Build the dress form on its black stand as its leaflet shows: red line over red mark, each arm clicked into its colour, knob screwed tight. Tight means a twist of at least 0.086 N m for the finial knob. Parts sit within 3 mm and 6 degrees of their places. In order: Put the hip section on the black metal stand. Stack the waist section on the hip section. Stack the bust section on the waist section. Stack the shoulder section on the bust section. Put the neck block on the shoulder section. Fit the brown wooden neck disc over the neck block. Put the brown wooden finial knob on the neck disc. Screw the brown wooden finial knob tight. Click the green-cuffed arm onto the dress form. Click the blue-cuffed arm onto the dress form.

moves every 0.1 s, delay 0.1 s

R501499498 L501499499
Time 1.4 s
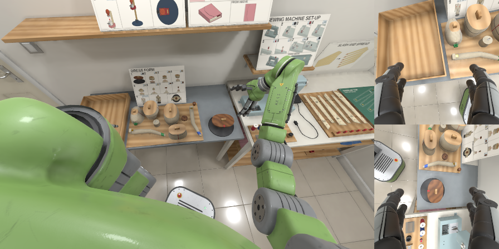C559 R567633365466591522485472595126t518426647i518574647m482574647r482426647e569608283 L379666344492587549599513494126t518574647i518426647m482426647r482574647e443641273

R497500494501499498500
R493501486504497494500
R488502477506494490500 L500499498
R484502471507492487500
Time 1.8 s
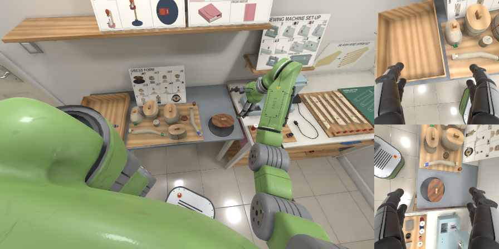C559 R565634361471592525481469593126t518426647i518574647m482574647r482426647e567610280 L379666344492587549599513494126t518574647i518426647m482426647r482574647e443641273

R482502466507491485500
R484503463506490485500
R487504459504488486500
R491506455503486487500e486509456 Le500501500
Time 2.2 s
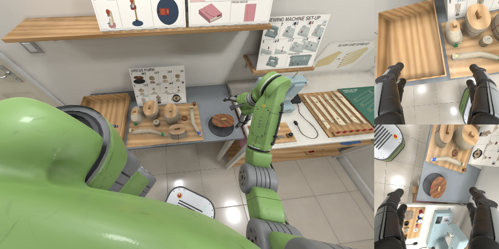C559 R559635347487594532461466585126t518426647i518574647m482574647r482426647e559619267 L380666344492587549599513494126t518574647i518426647m482426647r482574647e444641273

R496506451502485488500e489505451 Le500502500
R501506448501484489500
R505506447500484489500
R509507447499484489500
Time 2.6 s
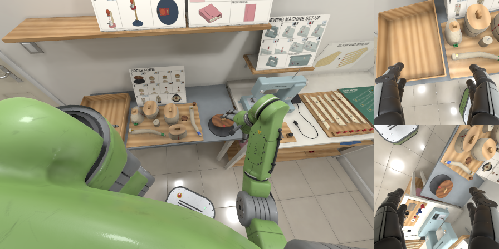C559 R558637326496594534437471572126t518426647i518574647m482574647r482426647e554623246 L380666344492587549599513494126t518574647i518426647m482426647r482574647e444641273

R514507450499484488500
R518507453499485488500
R523506456499485487500
R528506459498486487500
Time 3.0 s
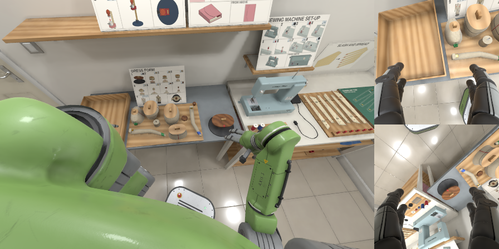C559 R564640306505594534418484556126t518426647i518574647m482574647r482426647e552625225 L380666344492587549599513494126t518574647i518426647m482426647r482574647e443641274

R528506465498488488500
R524505472499490490500
R516503482499493493500
R507502492
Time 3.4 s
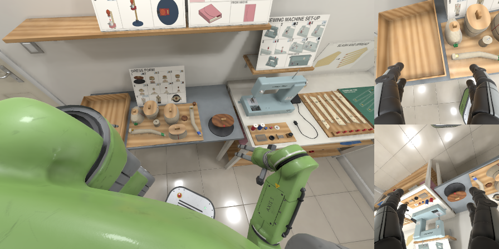C559 R575642293513593535409498541126t518426647i518574647m482574647r482426647e547626210 L379666344492587549599513494126t518574647i518426647m482426647r482574647e443641274

hold
hold
hold
R501500499
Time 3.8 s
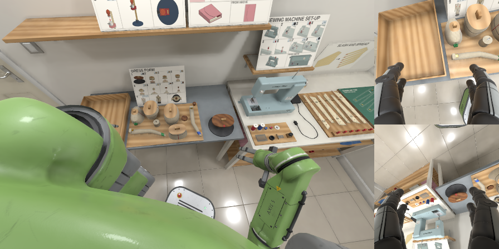C559 R576642292515593535408500540126t518426647i518574647m482574647r482426647e546625208 L380666344492587549599513494126t518574647i518426647m482426647r482574647e444641274

hold
R502500498
R502500498
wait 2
B500500498
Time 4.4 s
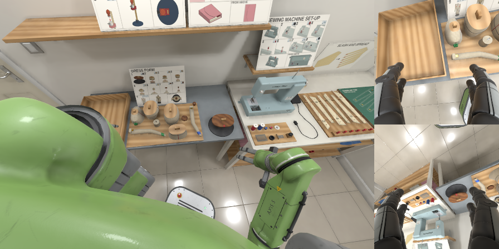C559 R576642291515593535408500540126t518426647i518574647m482574647r482426647e546625208 L380666344492587549599513494126t518574647i518426647m482426647r482574647e444641274

B502503488
B506506472
B508509461
B508509462
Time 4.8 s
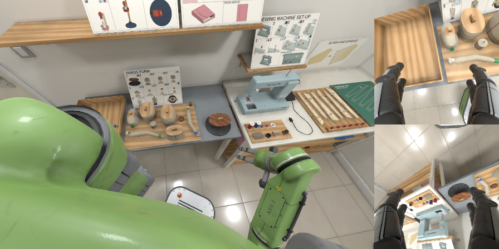C559 R576642292515593535408500540126t518426647i518574647m482574647r482426647e547625210 L379665345492587549599513494126t518574647i518426647m482426647r482574647e443641274

B505506475
hold
hold
hold
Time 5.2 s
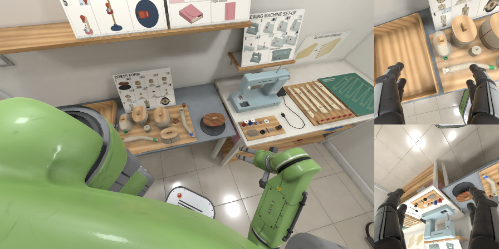C559 R576642291515593534408500540126t518426647i518574647m482574647r482426647e547625206 L380666343492587548599513494126t518574647i518426647m482426647r482574647e444641272

hold
hold
hold
hold
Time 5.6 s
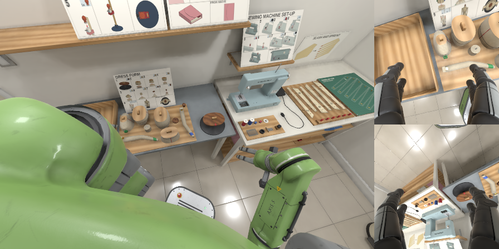C559 R576642292515593535408500540126t518426647i518574647m482574647r482426647e546625209 L379666344492587549599513494126t518574647i518426647m482426647r482574647e443641275

hold
hold
hold
L508499501497505505500t500499500i500501500m500501500r500499500
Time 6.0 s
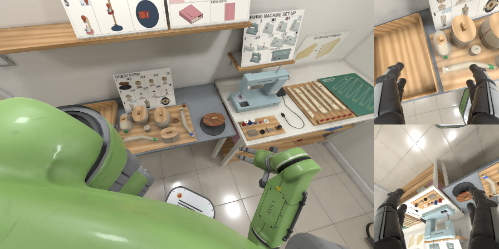C559 R576642291515593534408500540126t518426647i518574647m482574647r482426647e546625208 L380666344492587549599513494126t518574647i518426647m482426647r482574647e444641274

L515500505494511509500
L521501508491517513500
L526502510489520515500
L528502512489522515500
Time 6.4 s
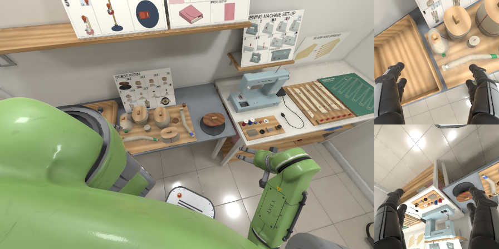C559 R576642292515593535408500540126t518426647i518574647m482574647r482426647e546625208 L386666347487590541593526474126t518573647i518427647m482427647r482573647e446642274

L528502512489524514500
L527502513490525513500
L527502514491526511500
L527502516493527510500
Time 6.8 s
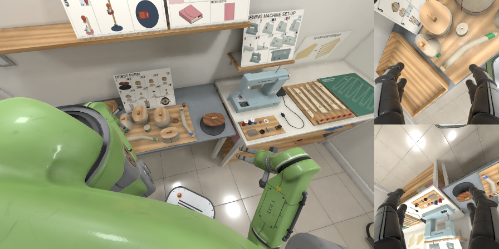C559 R576642291515593534408500540126t518426647i518574647m482574647r482426647e546625208 L398668352481593533570536439126t518573647i518427647m482427647r482573647e450642275

L527502518495528508500
L526502518496528507500
L526502518496528507500
L526502518497528507500
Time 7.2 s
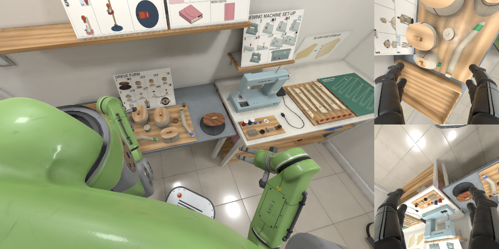C559 R576642291515593535408500540126t518426647i518574647m482574647r482426647e546625208 L409669360482593533534537413126t518573647i518427647m482427647r482573647e452642277

L526502518497529507500
L526502518497529507500
L526502519498528507500
L526503519498528507500
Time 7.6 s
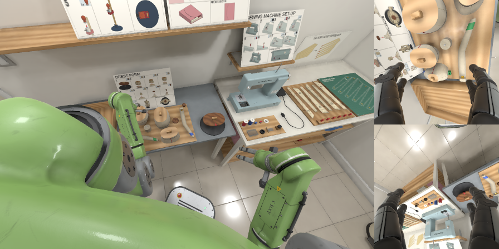C559 R576642291515593535408500540126t518426647i518574647m482574647r482426647e546625208 L420670369486593535490534406126t518573647i518427647m482427647r482573647e453642280

L525502519497529507500
L525501519496529506500
L525501519494528504500
L524501520492528502500
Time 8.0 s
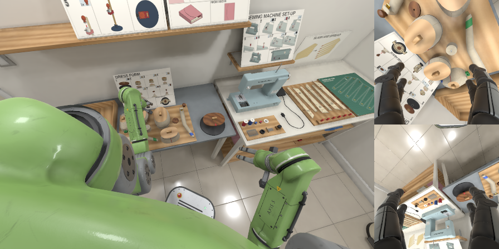C559 R576642291515593535408500540126t518426647i518574647m482574647r482426647e546625208 L432672377492594534448525418126t518573647i518427647m482427647r482573647e454641285

L522501520492528501500
L521501520491528499500
L520501520490528498500
L520500520490528496500
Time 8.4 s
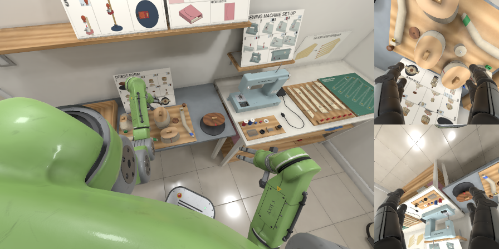C559 R576642291515593535408500540126t518426647i518574647m482574647r482426647e546625208 L442673386503598522418515444126t518573647i518427647m482427647r482573647e453636298

L520500519491527495500
L517500516493523495500
L513500512495517495500
L507499506498509497500
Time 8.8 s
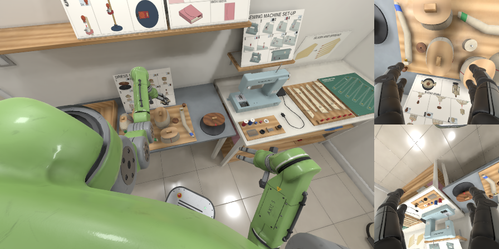C559 R576642291515593535408500540126t518426647i518574647m482574647r482426647e546625208 L450673394515599505404516476126t518573647i518427647m482427647r482573647e452626314

L502498501
hold
hold
hold
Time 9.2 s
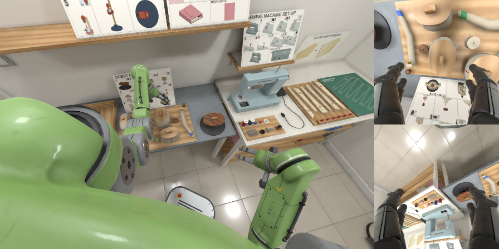C559 R576642291515593535408500540126t518426647i518574647m482574647r482426647e546625208 L451673395517598503403517481126t518573647i518427647m482427647r482573647e452624317

hold
L501499499
L501498498
hold
hold
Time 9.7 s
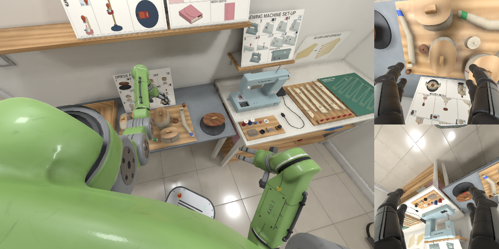C559 R576642291515593534408500540126t518426647i518574647m482574647r482426647e546625208 L451673395517598504403517481126t518573647i518427647m482427647r482573647e452624317

hold
R500502499 L500501499e500503500
R500508499e500509501 L500508499e500510501
R501517499e500517501 L501516499e500518501
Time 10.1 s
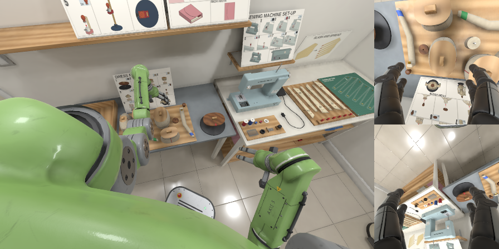C559 R576642291515593535408500540126t518426647i518574647m482574647r482426647e546625208 L451673395517598504403517481126t518573647i518427647m482427647r482573647e452623317

R501523499e500523500 L501522499e500524501
R500526499e500525500 L500525499e500525500
R500526498e500525499 L500525499e500523500
R500522498e500523500 L500522498e500522500
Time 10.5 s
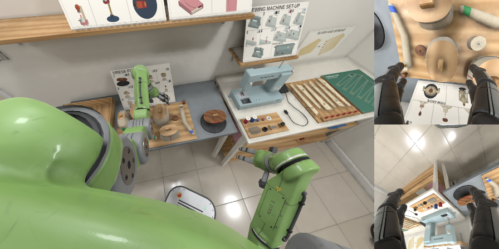C559 R576643291515593534408500540126t518426647i518574647m482574647r482426647e546624207 L451674395517598503403517481126t518573647i518427647m482427647r482573647e452623317

R501516498e501518502 L500515498e500520501
Re501510502 L500506499e500511501
hold
hold
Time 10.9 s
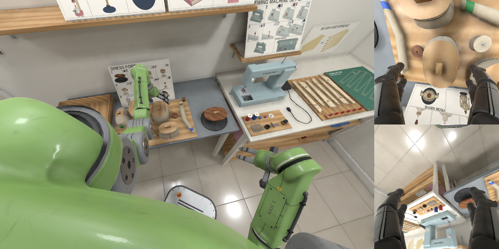C559 R576642291515593535408500540126t518426647i518574647m482574647r482426647e546625208 L451673395517598504403517481126t518573647i518427647m482427647r482573647e452624317

R500501499 L501500498
hold
L501500499
L500510499500501500500
L500521499
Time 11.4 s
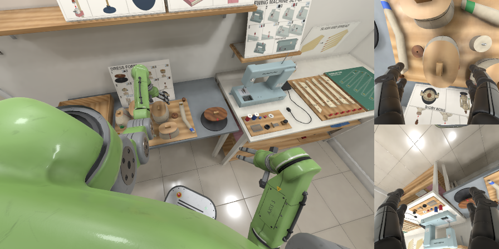C559 R576642291515593534408500540126t518426647i518574647m482574647r482426647e546625208 L451673395517598504403517481126t518573647i518427647m482427647r482573647e452624317

L501526499500501500500
L501527499
L500526498
L500523499
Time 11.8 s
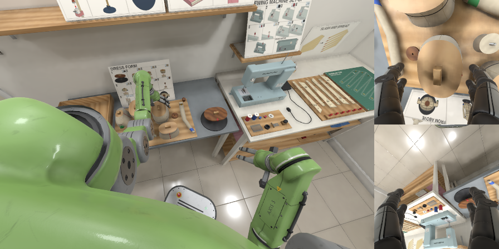C559 R576642291515593534408500540126t518426647i518574647m482574647r482426647e546625208 L451684395517598502403517482126t518573647i518427647m482427647r482573647e452625317

L500518499
L501514498
L501507498
L500501499
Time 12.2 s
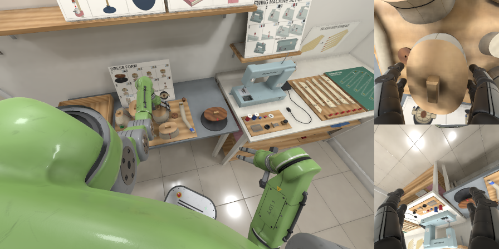C559 R576642291515593534408500540126t518426647i518574647m482574647r482426647e546625208 L451693395517598503403517482126t518573647i518427647m482427647r482573647e452626317

hold
Lt500498500i500502500m500502500r500498500
Lt500495500i500505500m500505500r500495500
Li500505500m500505500r500495500
Lt500496500i500505500m500505500r500495500
Lt500497500i500504500m500504500r500496500
Lt500497500i500504500m500504500r500496500
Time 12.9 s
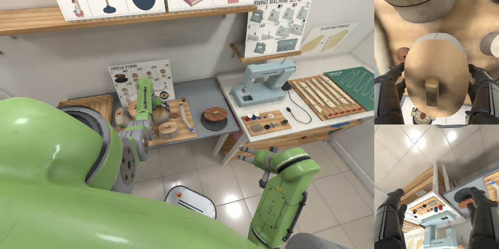C559 R576642291515593534408500540126t518426647i518574647m482574647r482426647e546625208 L451693395517598503403517482118t518567647i518433647m482433647r482567647e452626317

Lt500497500i500504500m500504500r500496500
Lt500497500i500504500m500504500r500496500
Lt500497500i500499500m500499500r500501500
Lt500497500i500499500m500499500r500501500
Lt500493501i500513502m500513502r500487502
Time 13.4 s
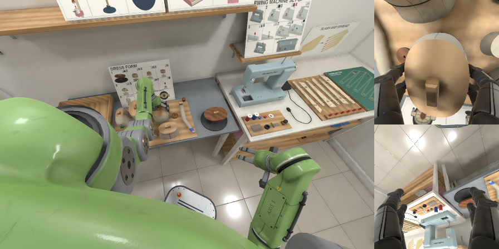C559 R576642291515593534408500540126t518426647i518574647m482574647r482426647e546625208 L451693395517599503403517482112t518563647i518435647m482435647r482565647e452626317

Lt500484502i500529502m500529502r500471502
Lt500474502i500541500m500541500r500459500
hold
hold
L500489499
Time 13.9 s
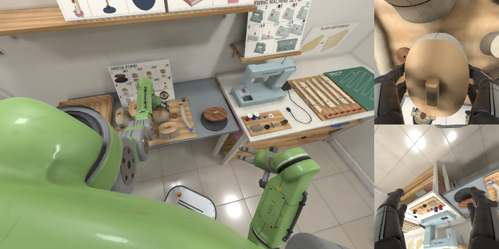C559 R576642291515593534408500540126t518426647i518574647m482574647r482426647e546625208 L451693395517599503403517482107t519562647i518439647m482439647r482562647e452626317

L502477499501499500500
L510465498505494501500
L521460496508489502500
L533460494512484503500
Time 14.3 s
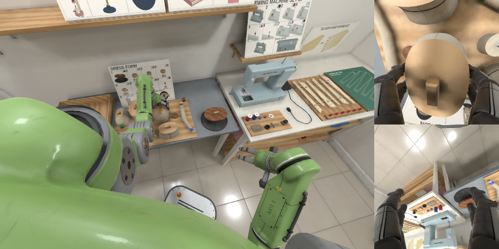C559 R576642291515593534408500540126t518426647i518574647m482574647r482426647e546625207 L453685394516599507404517479107t519562647i518439647m482439647r482562647e453628314

L540463493515480502500
L544467493514478499500
L546470494512478497500
L547474495508479494500
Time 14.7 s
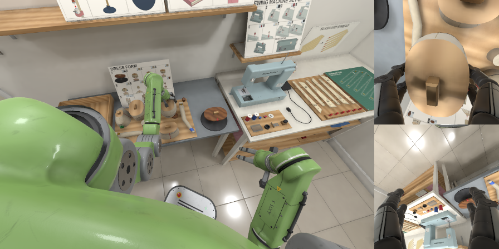C559 R576642291515593534408500540126t518426647i518574647m482574647r482426647e546625208 L468669393508595529413521456107t519562647i518439647m482439647r482562647e461635302

L548477495504480491500
L549480495501481489500
L550483495499482487500
L551486495497482487500
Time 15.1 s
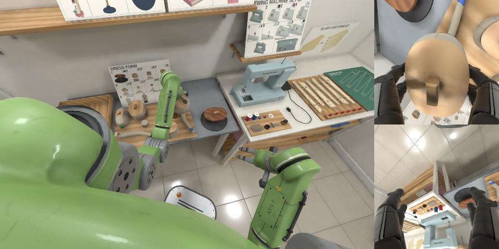C559 R576642291515593534408500540126t518426647i518574647m482574647r482426647e546625208 L489659392508592539433534434107t519562647i518439647m482439647r482562647e469635299

L551488495496482487500
L551491494496482487500
L551494494496482488500
L551498495494481491500
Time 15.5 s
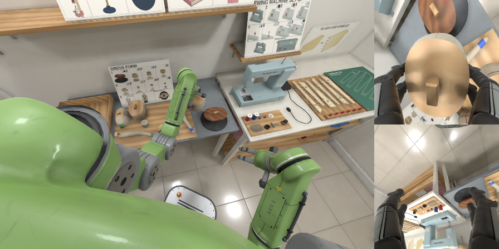C559 R576642291515593534408500540126t518426647i518574647m482574647r482426647e546625208 L511655390515592537461540417107t519562647i518439647m482439647r482562647e476631302

L552502495492480494500
L552507495490480498500
L550512496488480502500
L545514497489481505500
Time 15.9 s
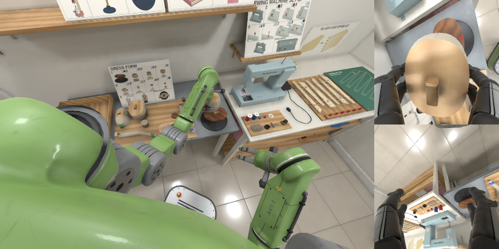C559 R576642291515593534408500540126t518426647i518574647m482574647r482426647e546625208 L534657388512594530491532406107t519562647i518439647m482439647r482562647e488624307

L538513496491483506500
L523508496494489505500
L510502497497495502500
hold
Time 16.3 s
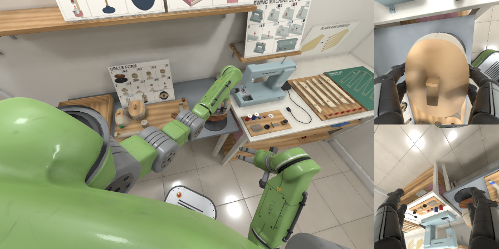C559 R575642291515593534408500540126t518426647i518574647m482574647r482426647e545625207 L549663386498598518513518402107t519562647i518439647m482439647r482562647e502609315

hold
Le501504502
L499499500
hold
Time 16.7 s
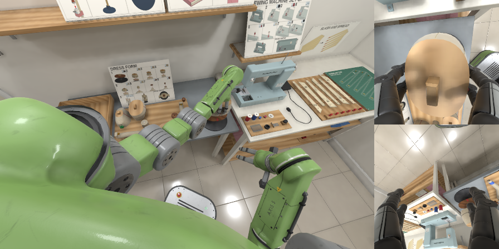C559 R576642291515593535408500540126t518426647i518574647m482574647r482426647e546625208 L551663386498599517514517402107t519562647i518439647m482439647r482562647e504608316

hold
hold
hold
L498498499
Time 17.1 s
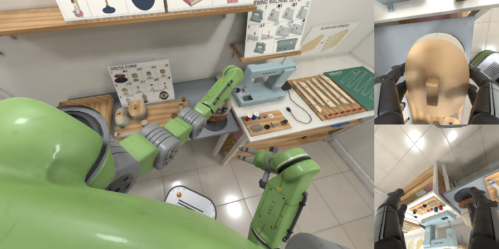C559 R576642291515593535408500540126t518426647i518574647m482574647r482426647e545625208 L550663386498599517514517402107t519562647i518439647m482439647r482562647e503609316

hold
hold
hold
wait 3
L499505500
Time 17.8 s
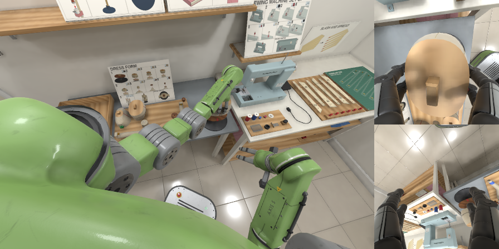C559 R576642291515593535408500540126t518426647i518574647m482574647r482426647e545625208 L550663386498599517514517402107t519562647i518439647m482439647r482562647e503609316

L499511500500499499500
L499514501
L499513501501499499500
L499507500
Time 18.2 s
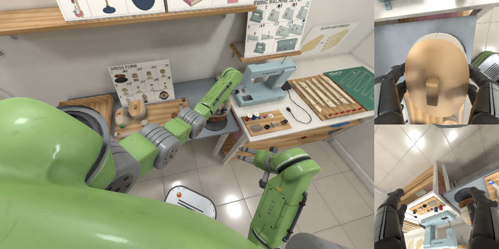C559 R576642291515593535408500540126t518426647i518574647m482574647r482426647e545625208 L550667387498599517515517403107t519562647i518439647m482439647r482562647e503609316

L498503498
L499504499
L499508499
L499511499
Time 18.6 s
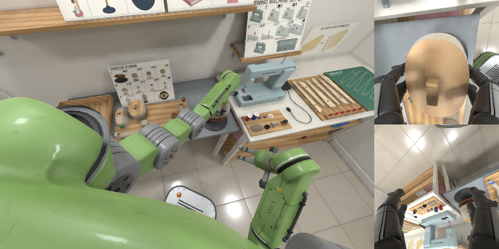C559 R576642291515593535408500540126t518426647i518574647m482574647r482426647e545625208 L550671387499598518516518403107t519562647i518439647m482439647r482562647e503610316

L499511499
L499509499
L499506499
L499502499
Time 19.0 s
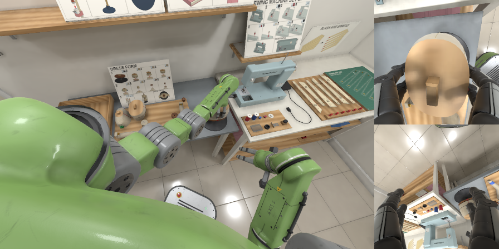C559 R576642291515593535408500540126t518426647i518574647m482574647r482426647e545625208 L550676387499598517516517403107t519562647i518439647m482439647r482562647e503610316

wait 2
L499501499t500481501i500529501m500529501r500469501
Lt500494501i500510502m500510502r500490502
Lt500501500i500499500m500499500r500501500
Lt500501500i500499500m500499500r500501500
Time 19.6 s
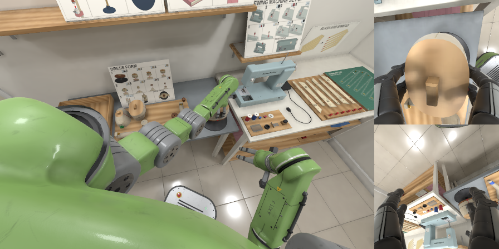C559 R576642291515593535408500540126t518426647i518574647m482574647r482426647e546625208 L550676388499598517516517403109t519563647i518438647m482438647r482563647e503610316

Lt500502500i500499500m500499500r500502500
Lt500502500i500498500m500498500r500502500
Lt500506500i500495500m500495500r500506500
Lt500506500i500493500m500493500
Li500495500m500495500
